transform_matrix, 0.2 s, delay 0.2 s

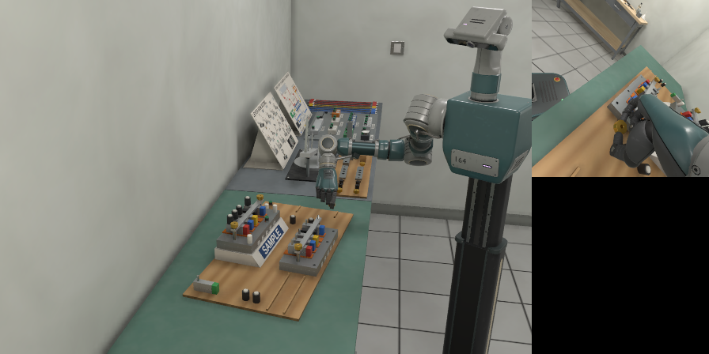R 59 -494 89, 0 0 -100, 79 61 0, 10, tips 17 29 106, 18 64 108, 6 44 64, -9 41 57, -21 40 52. Base. Camera 1581 572 959, -69 -62 -38, -67 74 -1
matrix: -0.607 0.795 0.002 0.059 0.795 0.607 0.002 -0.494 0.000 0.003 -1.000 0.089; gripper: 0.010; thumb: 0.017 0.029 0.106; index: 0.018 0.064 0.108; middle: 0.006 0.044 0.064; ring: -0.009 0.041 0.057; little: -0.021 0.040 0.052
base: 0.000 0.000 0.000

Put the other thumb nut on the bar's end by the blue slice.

matrix: -0.826 0.564 0.002 0.100 0.564 0.826 0.001 -0.488 -0.001 0.002 -1.000 0.107; gripper: 0.000; thumb: 0.018 0.035 0.104; index: 0.020 0.056 0.104; middle: 0.006 0.045 0.063; ring: -0.010 0.042 0.056; little: -0.021 0.040 0.051
